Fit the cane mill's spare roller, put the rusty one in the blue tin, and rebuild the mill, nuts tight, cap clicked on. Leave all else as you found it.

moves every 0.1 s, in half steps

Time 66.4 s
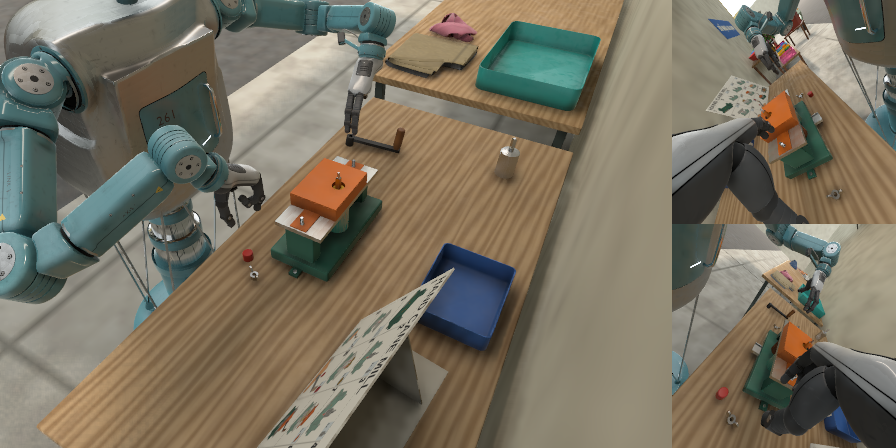C544 R456653413500600500570500572033t515514625i515581626m506544577e385633360 L513653501500600500525499597096t515536606i521370607m504370608e484623579

Rt498457488i504543486m498565538
Rt499464485i506536484m499578521
Rt499478486i505520488m500555500
Rt501489491m500525494
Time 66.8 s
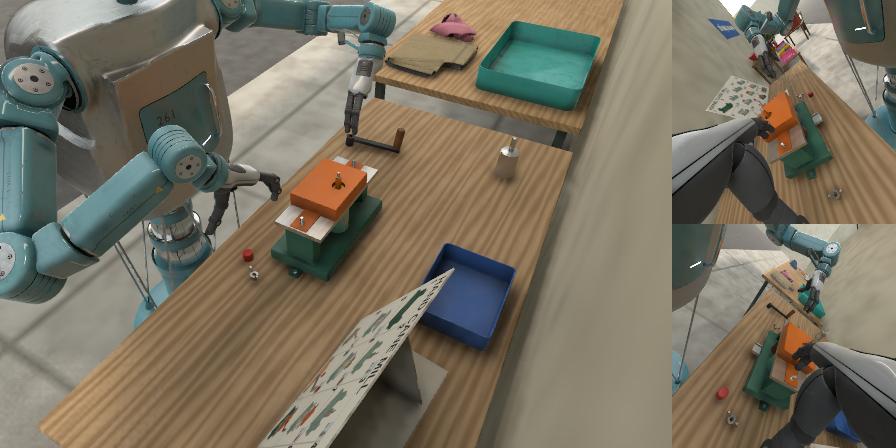C544 R456653413500600500570500572096t514468611i520627609m504620613e385633360 L514653501500600500525499597096t515536606i521370607m504370608e484623579

Rt501495495m500511495
hold
R506500502502508501500t501507506i500494505m500495505 L500500494498492504500t500495505i500505505m500505505
R517500507508522501500t500512510i500489510m500488510 L501500483497478507500t500489509i500511509m500511509
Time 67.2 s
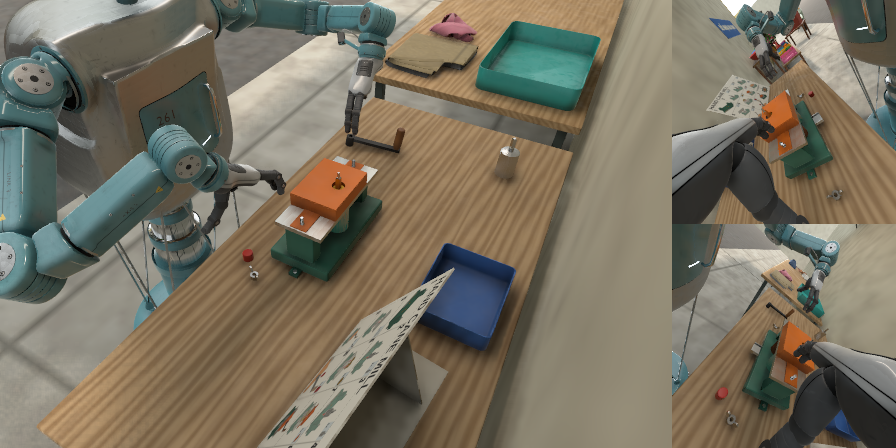C544 R456653413500600501571500570096t515465608i521628608m504629610e385633360 L513653500499600500523500597096t515535607i521371608m504371609e484623579

R524502510512532503500t500511508i500489509m500488509 L499502476495468511500t500489509i500512510m500512510
R527502509512536503500t500509505i500488508m500487508 L497502475495464511500t500491507i500513509m500513509
R526502511513538501500i500486509m500488508 L497502475495464511500t500494504i500513508m500512508
R524502510513536501500t500504502i500488507m500488506 L497502475495464511500t500496502i500513507m500513506
